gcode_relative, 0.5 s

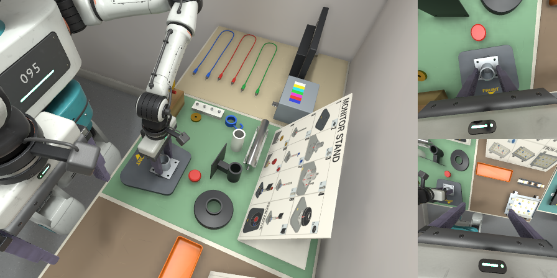R 380 -200 357, 0 0 -100, 0 -100 0, 128. L 362 82 43, 0 0 -100, -6 -100 0, 52. Base. Camera 607 -271 770, -16 55 -82, 94 33 4

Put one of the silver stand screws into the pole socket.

T2 G91 G1 X0.4 Y3.1 Z22.5 A0.1 B0.0 C-0.5 S52.3
